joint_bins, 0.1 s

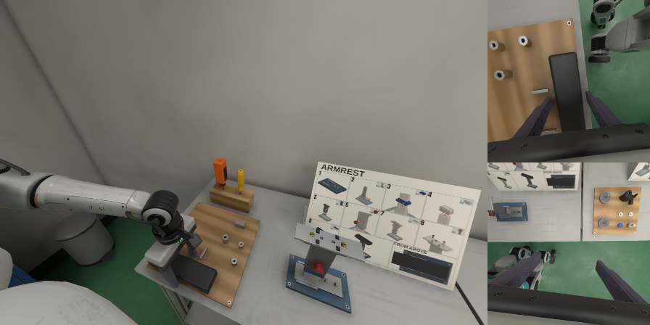R joints -8 115 31 111 -58 100 -148, 343 -375 331, 0 0 -100, 0 -100 0, 128. L joints 94 84 -121 136 -110 72 -26, 278 328 24, 0 0 -100, -99 -16 0, 80. Torso joints 377. Base. Head 30 32. Camera 148 44 558, 74 42 -53, 49 -87 0

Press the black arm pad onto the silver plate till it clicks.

128 128 128 128 128 128 128 255 127 127 128 128 127 127 129 159 128 128 128 128 128 128
